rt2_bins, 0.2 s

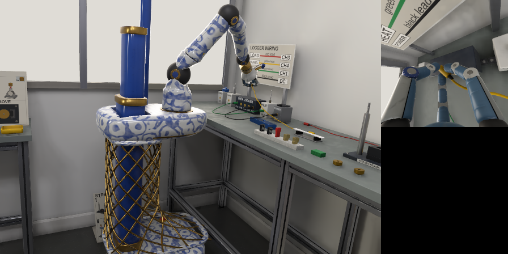R 621 162 1027, 68 44 -58, -40 -45 -80, 13, tips 0 -19 147, 10 2 145, -15 2 146. Base. Camera -558 -1350 1190, 45 86 -23, 89 -44 7

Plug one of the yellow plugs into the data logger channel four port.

0 122 150 122 124 124 111 255 128 128 128 128 128 128 128 128 128 128 128 128
